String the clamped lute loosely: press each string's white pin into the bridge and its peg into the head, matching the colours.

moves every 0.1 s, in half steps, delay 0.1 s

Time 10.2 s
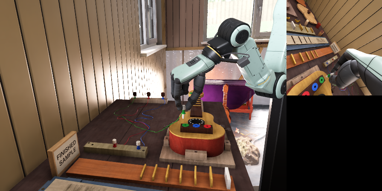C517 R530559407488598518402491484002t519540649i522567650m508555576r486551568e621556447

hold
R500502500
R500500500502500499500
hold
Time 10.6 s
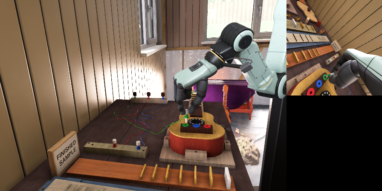C517 R531562407489598519401492485002t519540649i522567650m508555576r486551568e623556448

hold
hold
hold
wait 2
R497502497505500497500
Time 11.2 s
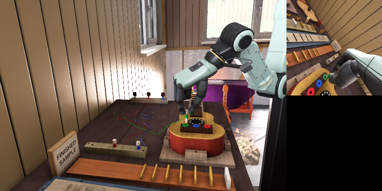C517 R531562407490597520401493485002t519540649i522567650m508555576r486551568e623556447

R494504496509500496500
R494506496507500497500
R497506497t503512496
R500508500
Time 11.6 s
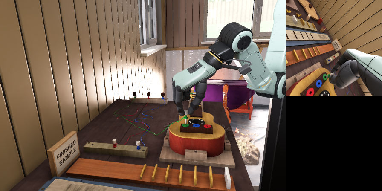C517 R530563407492597524401496485002t519540649i522567650m508555576r486551568e621555446

R501512502
hold
R500504500
hold
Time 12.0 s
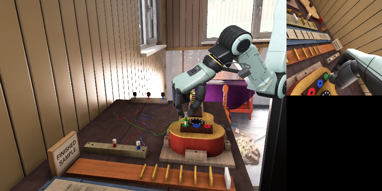C517 R530565407492597524401496485002t520540648i522567650m508555576r486551568e621555446

R500500500
Rt501514496i502486495
R500506500t502519494i504481492
R500512500t502520494i504480492
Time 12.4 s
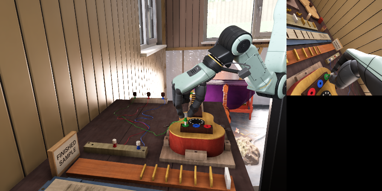C517 R530565407492597524401495485001t520540648i522567650m508555576r486551568e622555446

R501516502
R503518501
R503522501
R503520501
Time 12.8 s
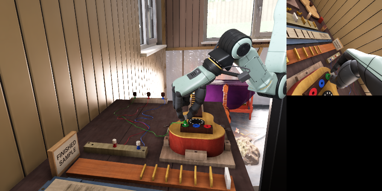C517 R530567407491597524401495485000t518541648i525566650m508554576r486551568e623556447

R503518501t507519494
hold
hold
R501512502t504509497i500490496
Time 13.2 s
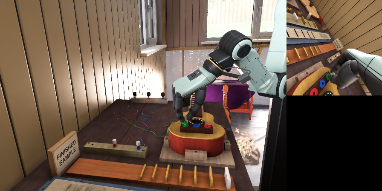C517 R530568407491597524401494485000t517542648i525566650m508554576r486551568e623556447

R502508504t499500500i500499500
R502506504t500499500i500501500
hold
Rt500499500i500500499
